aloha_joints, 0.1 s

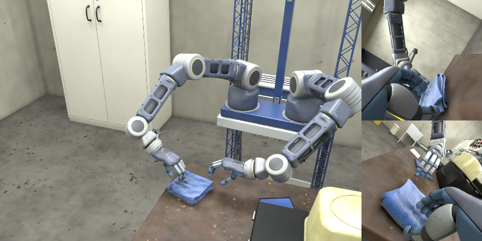R joints 24 65 13 59 37 76 -115, 789 -188 864, -5 23 -97, 11 97 22, 36, tips 12 14 105, 17 64 105, 3 63 105, -11 64 102. L joints 31 70 49 87 39 46 -133, 748 -49 873, 13 -57 -81, 7 82 -57, 36, tips 12 -15 105, 18 -63 105, 3 -64 105, -11 -64 102. Torso joints 503. Camera 1666 267 1618, -79 -39 -48, -44 90 -1
[0.539, 1.223, 0.860, 1.511, 0.683, 0.795, -2.315, 0.45, 0.012, -0.015, 0.105, 0.018, -0.063, 0.105, 0.003, -0.064, 0.105, -0.011, -0.064, 0.102, 0.427, 1.131, 0.228, 1.023, 0.649, 1.329, -2.013, 0.45, 0.012, 0.014, 0.105, 0.017, 0.064, 0.105, 0.003, 0.063, 0.105, -0.011, 0.064, 0.102, 0.503]

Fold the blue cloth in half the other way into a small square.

[0.520, 1.234, 0.857, 1.487, 0.681, 0.795, -2.310, 0.45, 0.012, -0.014, 0.105, 0.018, -0.063, 0.105, 0.003, -0.064, 0.105, -0.011, -0.064, 0.102, 0.398, 1.197, 0.265, 0.878, 0.679, 1.408, -1.944, 0.45, 0.012, 0.014, 0.105, 0.017, 0.063, 0.105, 0.003, 0.063, 0.105, -0.011, 0.064, 0.102, 0.503]
